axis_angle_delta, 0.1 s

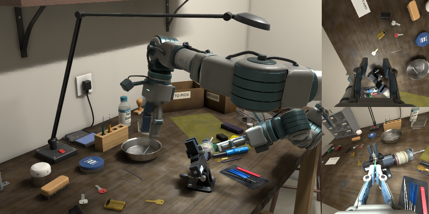R 422 139 1002, 89 7 -45, -5 -97 -24, 2. L 592 295 1094, 13 17 -98, 78 -62 0, 40. Base. Camera 226 1112 1471, 36 -87 -33, -93 -37 -1

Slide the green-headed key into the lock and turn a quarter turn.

right position: 0.0 0.0 0.0; rotation: 0.72 -0.06 0.69 0.1; gripper: 0.0
left position: 0.0 0.0 0.0; rotation: 0.69 -0.72 0.10 0.1
base: 0.0 0.0 0.0
